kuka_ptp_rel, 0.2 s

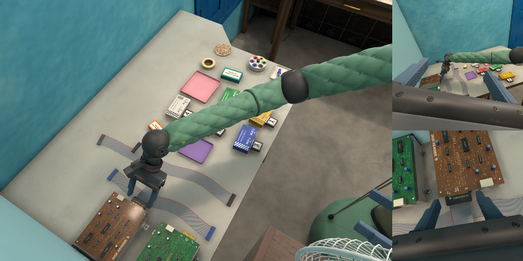R joints 39 33 -27 66 -119 62 -34, 996 -407 71, 48 36 -80, 60 -80 0, 70. L joints 10 3 -20 139 49 -66 135, 570 -72 427, 45 -89 -7, -82 -38 -43, 110. Torso joints 824. Camera 940 -34 997, -19 -50 -85, -93 37 -1

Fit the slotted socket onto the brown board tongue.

R: PTP_REL {A1 -0.30, A2 2.35, A3 0.39, A4 4.24, A5 0.69, A6 2.22, A7 2.41}
